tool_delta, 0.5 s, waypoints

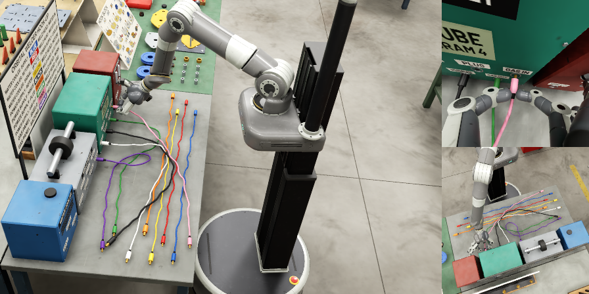R -328 1406 1762, -66 75 11, 0 -14 99, 6, tips 0 -19 159, 30 126 155, 0 10 161, -30 124 157. Base. Camera 1490, 6 67 74, 100 -9 0

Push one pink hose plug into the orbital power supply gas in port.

R507500505500500500494t500514492i500499501m500479486r500502499 B500500500
